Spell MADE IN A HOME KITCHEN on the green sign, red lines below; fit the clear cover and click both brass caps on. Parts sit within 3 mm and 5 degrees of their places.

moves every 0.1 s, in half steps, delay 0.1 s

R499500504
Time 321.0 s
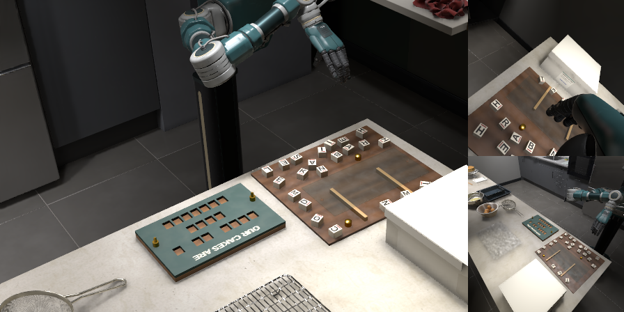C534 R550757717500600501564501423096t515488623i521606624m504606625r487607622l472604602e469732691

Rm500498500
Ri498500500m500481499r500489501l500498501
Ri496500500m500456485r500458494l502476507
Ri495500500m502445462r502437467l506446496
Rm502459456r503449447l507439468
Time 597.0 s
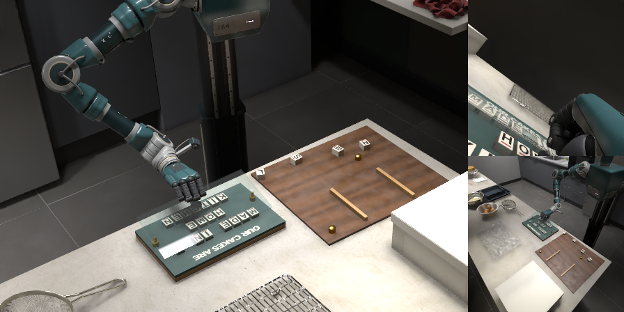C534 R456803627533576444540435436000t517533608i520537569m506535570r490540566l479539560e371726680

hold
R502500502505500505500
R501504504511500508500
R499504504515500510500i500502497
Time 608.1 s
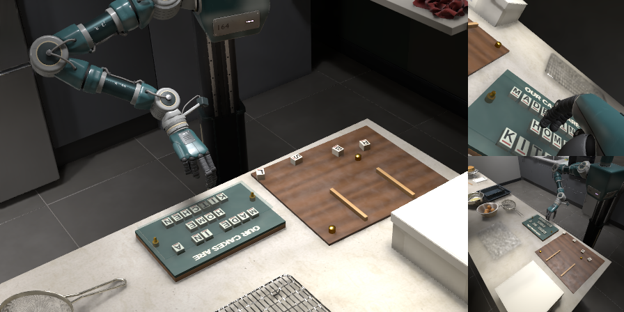C534 R463795650511598482552479417053t515513625i524578625m506583626r490540566l479539560e372720675

R611500546506498503500t500509500i500495500m500488500
R611498546506498503500t500508500i500495500m500494500e601580443
R611498544505500505500t500504500m500495500e612576447
R611498544503500505500t500501499e621572458
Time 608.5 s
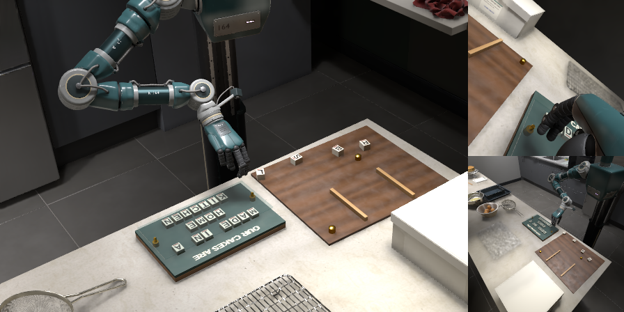C534 R485795658509599487553484417033t515523625i524570626m506571626r490540566l479539560e392738663

R611500544504500503500t500501500e623566473
R609500545506498503500t500501500e624558481
R609500543506498503500e627550489
R609498543503500505500e627544500
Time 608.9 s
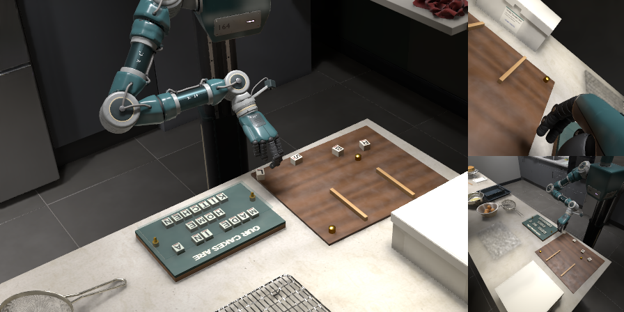C534 R508795667506599491554489416030t515524625i524569626m506569626r490540566l479539560e418750659

R611498544503500505500e628536510
R611500546506500503500e623528515
R611500544506500503500e618520521
R609498543504498503500e615514528
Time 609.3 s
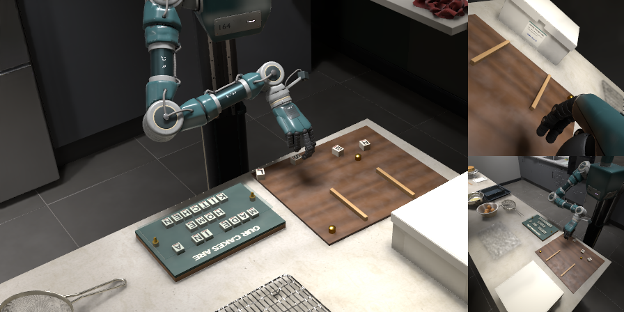C534 R528795674504600494554493416029t515524625i524569626m506569626r490540566l479539560e438756660

R611500544504498503500e612508534
R609506543506500503500e608504539
R601516540506500503500e595500542
R590528535e579500543
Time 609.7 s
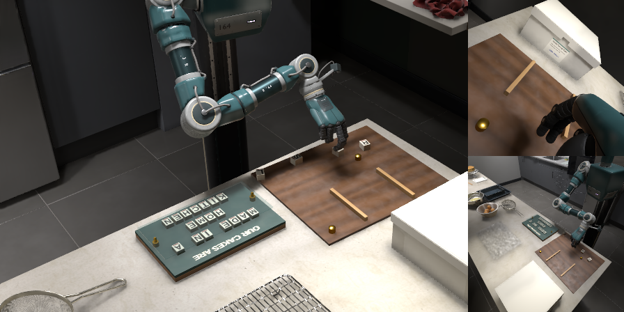C534 R553796684501600498554498416029t515524625i524569626m506569626r490540566l479539560e467758669

R565534525502500500500e554502536
R538534515e528510532
R517522508e507512523
hold
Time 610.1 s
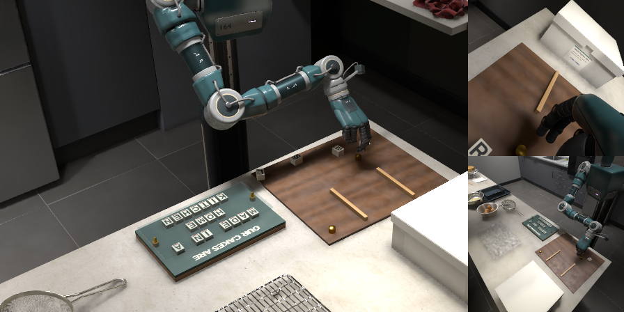C534 R564802688499600500554500416029t515524625i524569626m506569626r490540566l479539560e474758675

hold
R498500500
hold
hold
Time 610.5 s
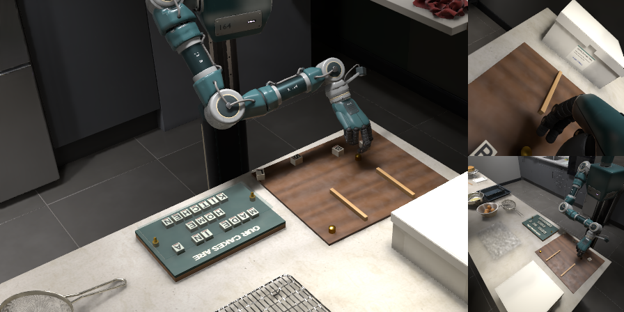C534 R565803688500600500554500416029t515524625i524569626m506569626r490540566l479539560e474759677

R498500502
hold
hold
R498500502
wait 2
R500506502
R501516504
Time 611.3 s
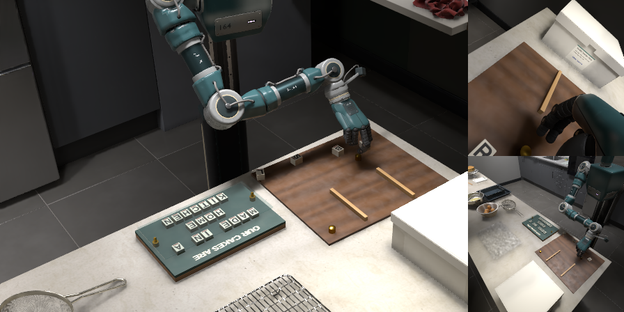C534 R565803688500600500554500416029t515524625i524569626m506569626r490540566l479539560e474759677

R503526505
R505532505e495516520
R504536503e492522529
R502534502e492520525
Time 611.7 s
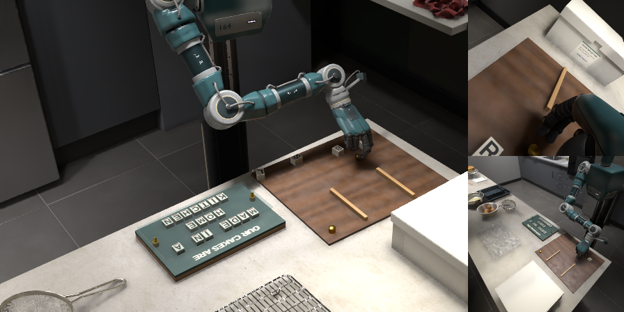C534 R566810689500600500554500416029t515524625i524569626m506569626r490540566l479539560e473762680

R500526502
R500518502
R500510502
hold
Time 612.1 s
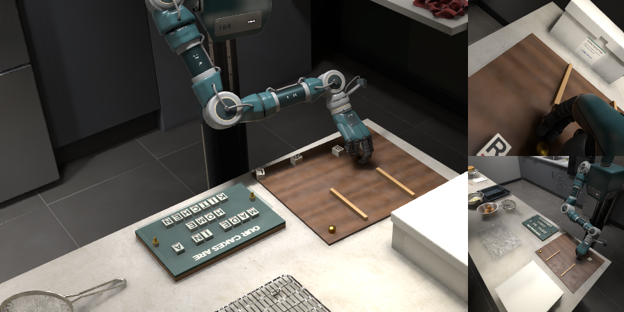C534 R566813689500600500554500416029t514525624i524569626m506569626r490540566l479539560e473764682

hold
R498502502
R498494502
R498492502t501500500
hold
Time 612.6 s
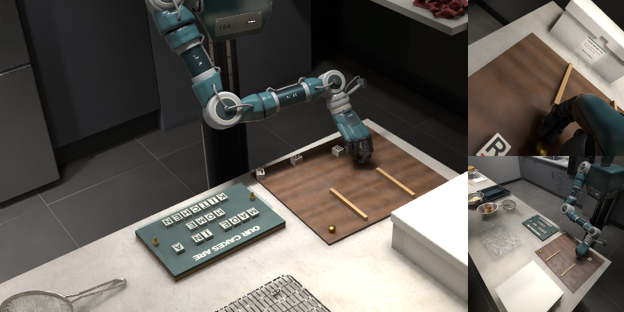C534 R566812689500600500554500416029t515525625i524569626m506569626r490540566l479539560e473764682

hold
hold
Rt500503500i500496500m500497500
Rt500505500i500494500m500494500
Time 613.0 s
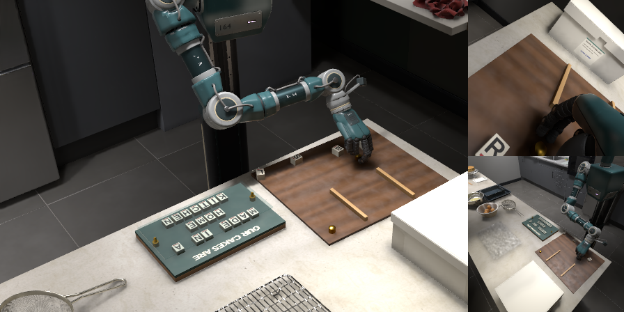C534 R566812689500600500554500416028t516525624i524568626m506568626r490540566l479539560e473764682

Ri500494500
Rt499505500i500494500m500494500
Rt499504500i500494500m500494500
Rt500504500i500494500m500494500
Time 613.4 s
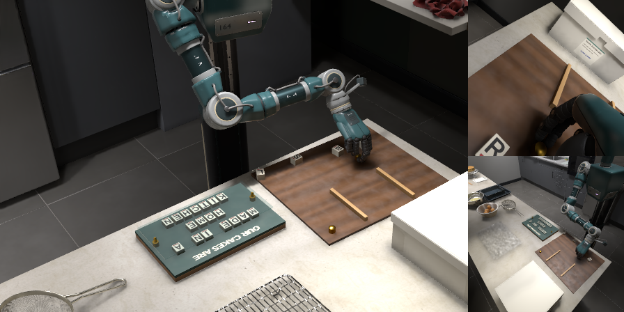C534 R566812689500600500554500416014t515531625i524560626m506560626r490540566l479539560e473764682

Rt500500499m500494500
Ri500499499m500496499
Rt501510497i499494498m500496498r500500499l500500499
Rt502520494i498492497m499494496r500500497l501500497
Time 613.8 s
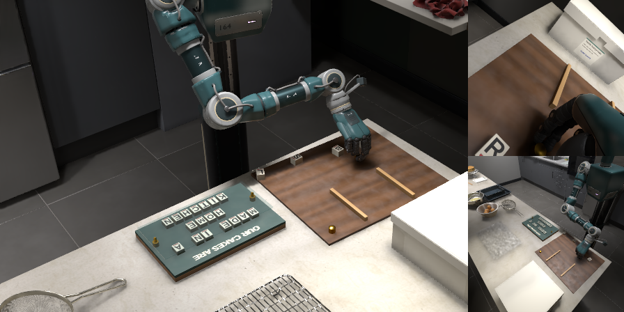C534 R566812689500600500554500416012t515530624i524558626m506556626r490540566l478539560e473764682

hold
R500498502t502517495i498491497r500500497l501501497
R500494502m500494497r500500497l501500497
R500480502i498490496l500500498
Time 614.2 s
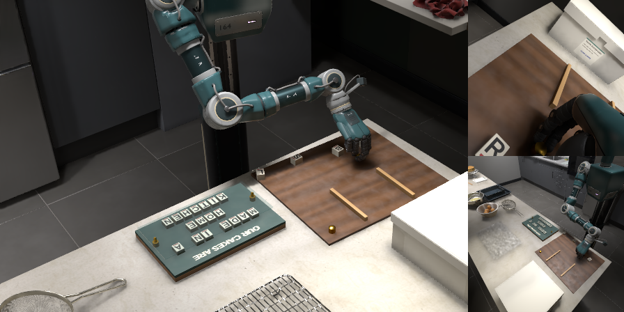C534 R566811689500600500554500416009t515533624i524559626m505556625r490540562l479540556e473764682

R496462501r500500497l500500498
R486436496
R472422486r500501497l500501498e485486466
R442436466t502516495i497489496l500501498e456488452
